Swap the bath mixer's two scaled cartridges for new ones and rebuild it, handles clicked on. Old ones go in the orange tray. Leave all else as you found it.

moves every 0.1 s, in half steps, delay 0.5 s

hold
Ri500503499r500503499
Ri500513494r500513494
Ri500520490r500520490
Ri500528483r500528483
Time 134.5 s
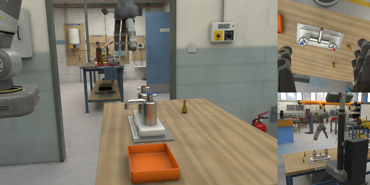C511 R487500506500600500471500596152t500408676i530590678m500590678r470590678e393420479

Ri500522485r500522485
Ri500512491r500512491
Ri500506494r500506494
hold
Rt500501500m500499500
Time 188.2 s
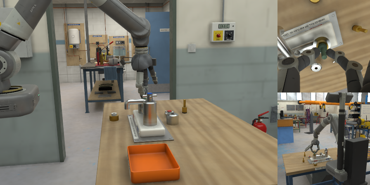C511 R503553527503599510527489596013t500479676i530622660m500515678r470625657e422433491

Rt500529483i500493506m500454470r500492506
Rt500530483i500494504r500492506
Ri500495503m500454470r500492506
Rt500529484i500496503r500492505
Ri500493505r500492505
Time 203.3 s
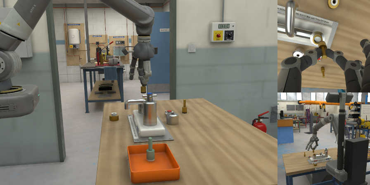C511 R503541529496599511466489593005t500485675i530595676m500512678r470595676e422433487

hold
R500508500
R500518500
R500520500
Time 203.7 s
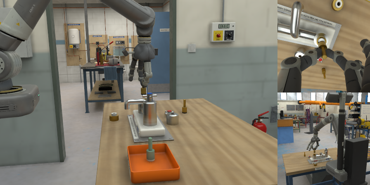C511 R503542527496599511464489593005t500485675i530595676m500512678r470594676e422433486

R500518500
R500514500
R498512500
R498512500
R500514500
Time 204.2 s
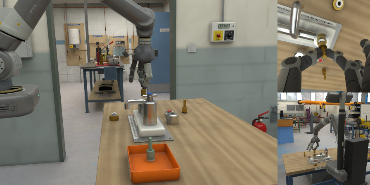C511 R503544527496599511464489593005t500485675i530595676m500512678r470594676e423433486

R500518500
R500526500
R500528500
R500526500
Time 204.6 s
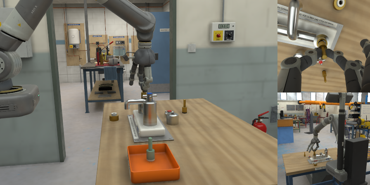C511 R503547527496599511464489593005t500485675i530595676m500512678r470594676e424434486

R500518500
hold
R500506500
R500502500
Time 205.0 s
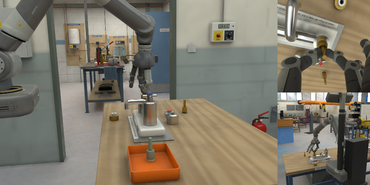C511 R503550527496599511465489593004t500485675i530595676m500512678r470594676e426435486

hold
R500502500
Re499498508
hold
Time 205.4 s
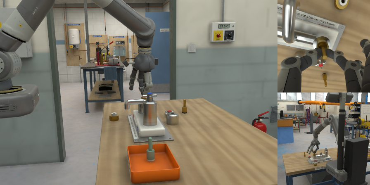C511 R503553527496599511464489593004t500485675i530595676m500513678r470594676e427436487

hold
Rt500508495i500494502m500476487r500494501
Rt500483499i500493502m500508499r500491503
R500502498t500486498i500480507r500480506
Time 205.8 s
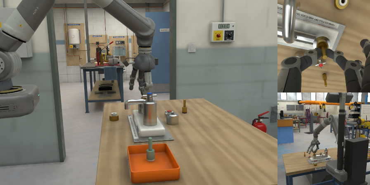C511 R503553527496599511465489593004t500485675i530595676m500513678r470594676e427436486

Rt500487496i500480506m500508498r500480506
Rt500481500i500480505m500510500r500480505
Rt500486502i500479504m500513501r500479503
Rt500490503i500479503m500516502r500479502
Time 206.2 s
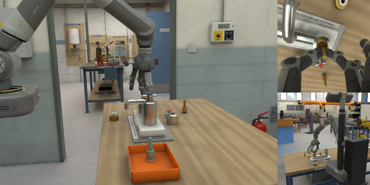C511 R503553527496599511464488593006t500483675i530592677m500512677r470591677e426435487

Rt500497502i500482501m500516502r500481501
Ri500487500r500486500
Rt500500501i500491499r500490499
Ri500492498r500492498
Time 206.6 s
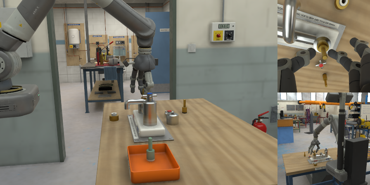C511 R503553527496599511464489593034t500465673i530570683m500522676r470569683e427435487

Ri500493498r500494498
R500494500i500494498r500494498
R498466500i500494498r500494498
R492440501498498500500i500494498r500494497
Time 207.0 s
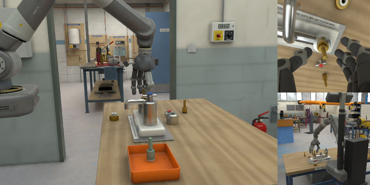C511 R503553527496599511464489593056t500459675i530549685m500539678r470547685e427435487

R465448505496492499500i500494497r500494497
R438476511494486497500i500494497r500495497
R424514511494484497500i500495497
R424544511494486499500
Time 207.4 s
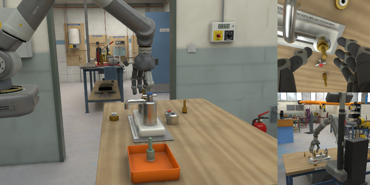C511 R503552527496599511464489593058t500459676i530541683m500540678r470539682e426435487

R428564509494488499500
R430568509494488497500
R430568509496488497500
R434568508496488497500
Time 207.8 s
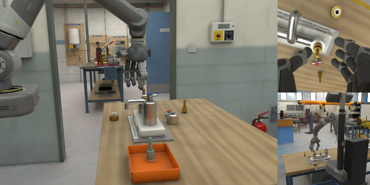C511 R494543529497600507457492590058t500459676i530533679m500540678r470531679e417429487

R448560506496490497500
R461544506496490499500
R477524503498494500500
hold
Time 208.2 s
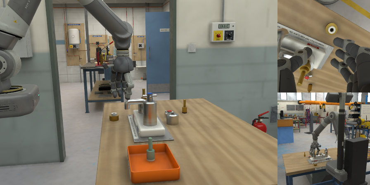C511 R477557531499600503449497586058t500459676i530531678m500540678r470531678e412427488

hold
hold
R502528498
R502556498
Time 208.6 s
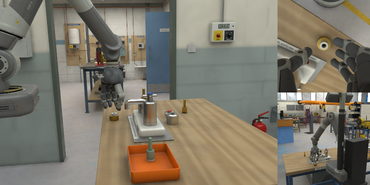C511 R467569532500600500442500581058t500459676i530531678m500540678r470531678e412428492

R502558498
R500542498
R498520500
hold
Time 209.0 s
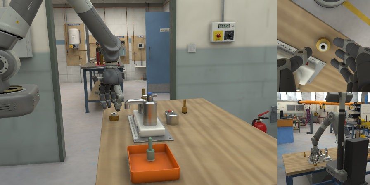C511 R467570532500600500442500581058t500459676i530531678m500540678r470531678e412428492

R500500500
hold
Rt500510500m500489500
Rm500488500
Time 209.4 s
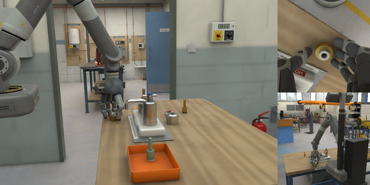C511 R467581531500600500442500581058t500459676i530531678m500540678r470531678e420433495

Rm500488500
Rm500491500
Rt500505500m500488500
Rt500507499m500487499
Rt500510499m500485498
Rt500512498m500482495
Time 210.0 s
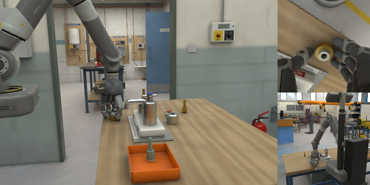C511 R467582531500600500442500581045t500465676i530531678m500533678r470531678e420433495

Rt500514497
Rt500516495m500481494
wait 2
R500482500
R500458500498496500500
R504432501500492500500
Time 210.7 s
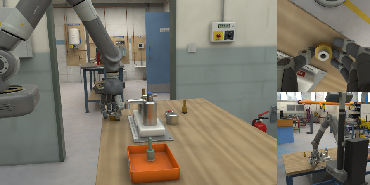C511 R467581532500600500442500581038t500467677i530531678m500529680r470531678e420433495

R510414500500486500500
R521406497500480500500
R529408496500474500500
R545414495500468500500
